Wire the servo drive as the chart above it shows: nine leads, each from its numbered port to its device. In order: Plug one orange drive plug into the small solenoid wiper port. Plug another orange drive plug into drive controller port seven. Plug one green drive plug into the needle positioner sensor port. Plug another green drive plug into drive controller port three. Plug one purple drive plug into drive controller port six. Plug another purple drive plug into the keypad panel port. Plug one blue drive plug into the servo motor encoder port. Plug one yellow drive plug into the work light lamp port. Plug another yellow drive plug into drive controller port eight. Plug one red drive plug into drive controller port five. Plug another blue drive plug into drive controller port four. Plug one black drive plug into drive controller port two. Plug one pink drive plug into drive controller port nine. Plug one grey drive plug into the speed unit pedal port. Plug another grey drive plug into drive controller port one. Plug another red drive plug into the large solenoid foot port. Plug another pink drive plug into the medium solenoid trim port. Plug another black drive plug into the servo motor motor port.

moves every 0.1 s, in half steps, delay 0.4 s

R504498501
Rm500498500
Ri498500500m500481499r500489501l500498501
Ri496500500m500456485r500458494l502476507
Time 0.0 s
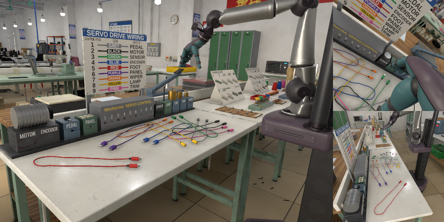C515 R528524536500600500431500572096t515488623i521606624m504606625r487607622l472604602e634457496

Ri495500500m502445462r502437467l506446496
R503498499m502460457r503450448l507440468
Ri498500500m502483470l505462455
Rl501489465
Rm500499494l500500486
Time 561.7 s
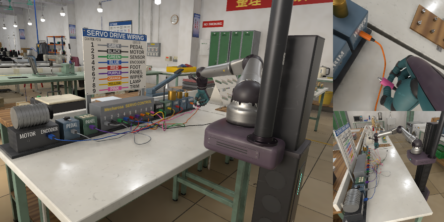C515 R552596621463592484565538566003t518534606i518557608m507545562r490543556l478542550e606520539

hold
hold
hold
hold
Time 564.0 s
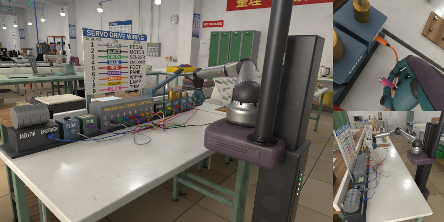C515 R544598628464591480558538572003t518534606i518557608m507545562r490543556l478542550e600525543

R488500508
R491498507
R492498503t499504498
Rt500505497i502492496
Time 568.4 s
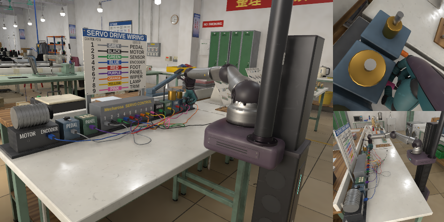C515 R534599636465592480561538570001t517535605i519557608m507545563r490543556l478542551e580533547

Rt501506498i501493497
R498500499t500499500i500501500
Rt500497501i499503500
Rt500495500i499504499
Rt501493500i499508499m500499505r500498503l501498502
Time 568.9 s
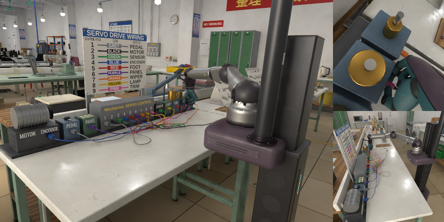C515 R534599636465592480561538570001t517535606i519557608m507545563r490543556l478542551e580533547

Rm500500506r500499503l500499502
Rt501500500i500503500m500500506r500498506l500498505
R501494496t500502500m500499505r500499504l500500504
R504478495m500499504l500499502
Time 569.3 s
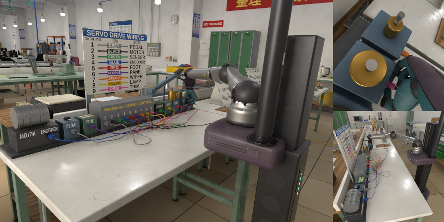C515 R534599636465592480560538570010t517529606i518562608m507545564r490543557l479541552e579533547

R507462492504500500500m500499504r500500502l500500502
R516452483517500496500r500500502
R524452473533502492500r500500502
R530458462548504489500r500500502l501500502
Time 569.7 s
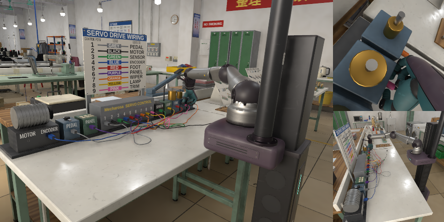C515 R534599636465592480561538570011t517529606i518565608m507544572r490541562l478540556e580533547

R535466456556504488500
R530476456551504490500r500499501
R524484462542504493500l500499501
R515490474525504497500
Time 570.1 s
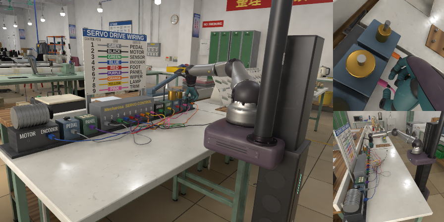C515 R538591634469595495563525574011t517529606i518565608m507543574r490541565l478540558e591522544

R508494486513502499500
hold
hold
hold
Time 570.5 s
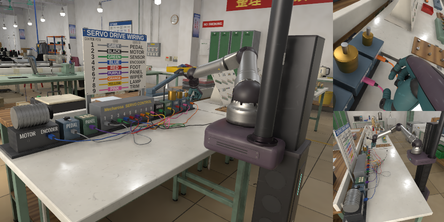C515 R542588629474595518565503576011t517529606i518565608m507543574r490540566l479539560e598511538

hold
R512500486498516499500t500497500i499503500
R525500471499532497500
R539502455497552497500
R552502445495566496500
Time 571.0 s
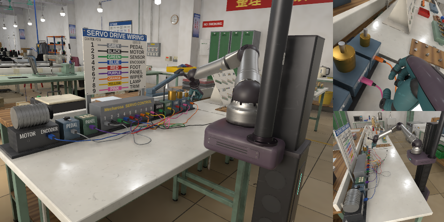C515 R543588629474594522565501576011t517529606i518565608m507543574r490540566l479539560e599508537

R559502439493576495500e478492502
R564498437493582495500e479498504
R565498435493584497500
R565498435490584498500
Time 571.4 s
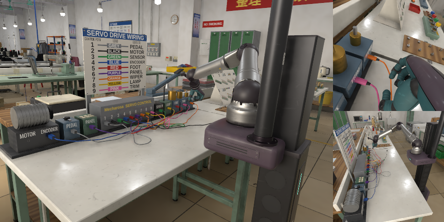C515 R546588625478594525576501566015t517526606i517568608m507544574r490540566l479539560e597506536

R566498436490584498500
R565498435490584498500
R565498435491584501500
R566498436491584501500
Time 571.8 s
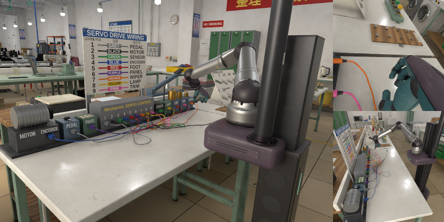C515 R558589615493596528598501521015t517526606i517568608m507544574r490540566l479539560e594505536

R566502436490584503500
R566510438492582503500
R562532443492578503500e523518503
R558552448494572504500e524524505
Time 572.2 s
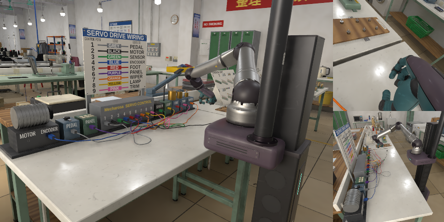C515 R569588605505597524597501474015t517526606i517568608m507544574r490540566l479539560e594506537

R550564455494562504500
R541562462496550505500
R526546474497532503500
hold
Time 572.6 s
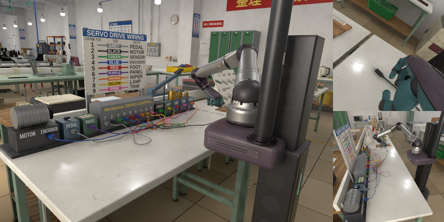C515 R580592595513598516575501434015t517526606i517568608m507544574r490540566l479539560e598509537

hold
hold
hold
R515512506500496500500
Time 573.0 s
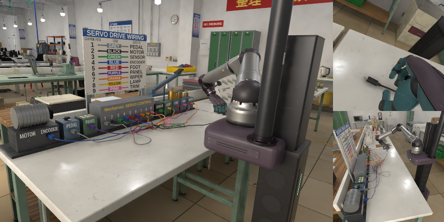C515 R586600590514598510556500417015t517526606i517568608m507544574r490540566l479539560e602513538

R527524513500492500500
R533536515500492500500
R527538513502492501500
R519534507
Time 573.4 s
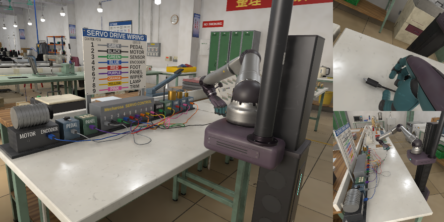C515 R587602589514599510555500416015t517526606i517568608m507544574r490540566l479539560e602514538

R510528502
R504518500
hold
hold
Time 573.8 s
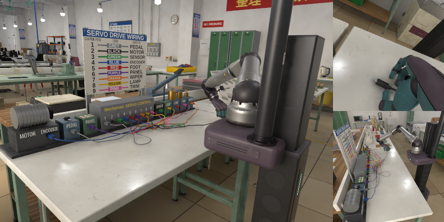C515 R591608592514599510558500419015t517526606i517568608m507544574r490540566l479539560e603518539

Rt500505500i500495500
hold
hold
Ri500495500
hold
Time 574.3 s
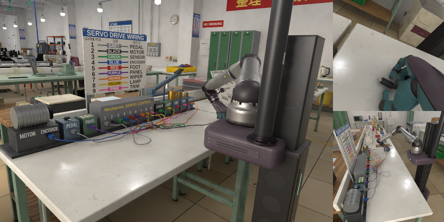C515 R592610592514599511558501419015t517526606i517568608m507544574r490540566l479539560e603519540

Rt500502500i500495500
Rt500503500i500495500
Rt500503500
Rt500500499i500499499
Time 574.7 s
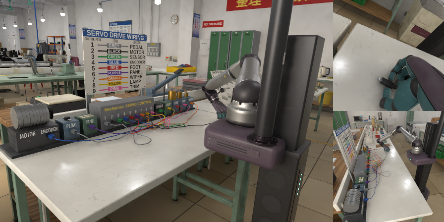C515 R592610592514599511558501419007t517531606i518563608m507544574r490540566l479539560e603519540

Rt501504497i501495497m500500498r500501498l500501498
Rt501508496i502492495m500500497r500500497l501500497
Rt501510496i502491495m500500497r500500497l501501497
Rt501510496i502490495m500500497r500500497l501501497
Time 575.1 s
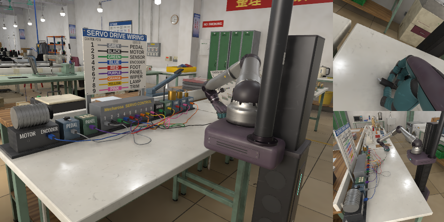C515 R592610592514598511558501419003t517533607i518558608m507544574r490540566l479539560e603519540

Rm500500497r500500497
Rm500500497r500500497l500500498
Ri501490495m500500497r500500497l500500498
hold
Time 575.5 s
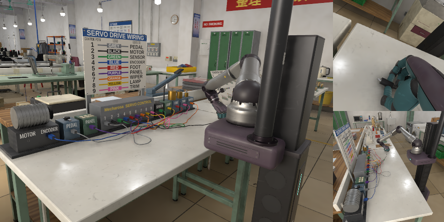C515 R592611592514599511558501419002t518534605i519557607m507544572r490540563l479539557e603519540

Rm500500497r500501497l500501498
hold
Rm500500497l500501498
hold
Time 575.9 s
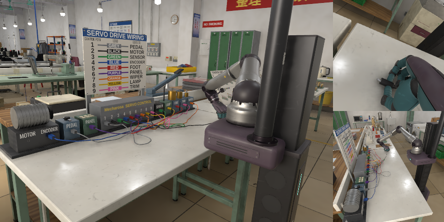C515 R592611592514599511558501419001t518534606i519557607m507544567r490540559l479540554e603519540

R504490491m500501498r499501499l500501499
R508472480
R520458456500502500500
R530456426500506500500r500502499
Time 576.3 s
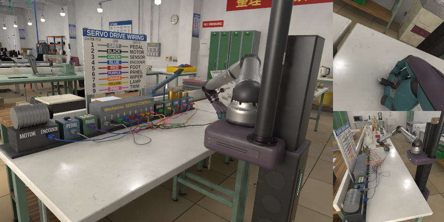C515 R592611592514599511558501419001t518534606i519557607m507544564r490541557l478541552e603519540

R538460401500508500500
R542464385500508500500
R540464378498510499500
R535464376498510499500e549430425
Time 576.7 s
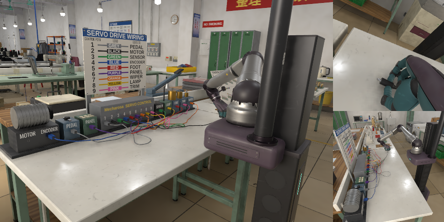C515 R593606588514598511558501419002t518534606i518557607m507545563r490542556l478542551e605515538

R523462373498510499500e539432423
R512458373500508500500e530430419
R502456371499508502500
R495452373
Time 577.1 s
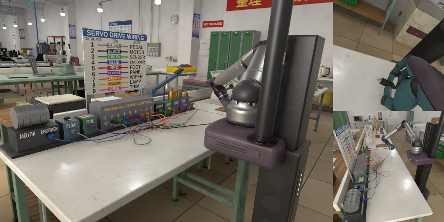C515 R600601570514598510554501416002t518534606i519557607m507545563r490543555l478542551e614503528

R488452374497506501500
R485452376498506499500
R483456386498508499500
R486460400e482446422
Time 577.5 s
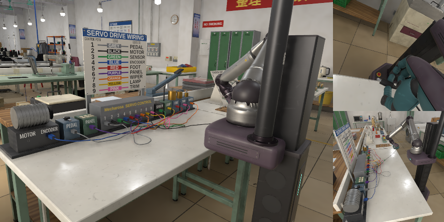C515 R602594550515598510550501413002t518534606i519557607m507545563r490543555l478542551e620491514

R490472427
R496484457
hold
hold
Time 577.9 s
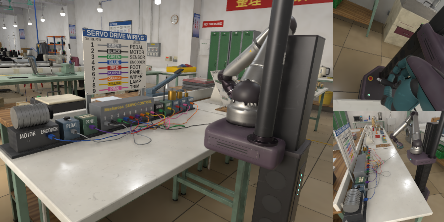C515 R600586528515598509547501412002t518534606i519557607m507545563r490543555l478542551e618477497

R499498497
hold
R498498499500502500500
R500500500
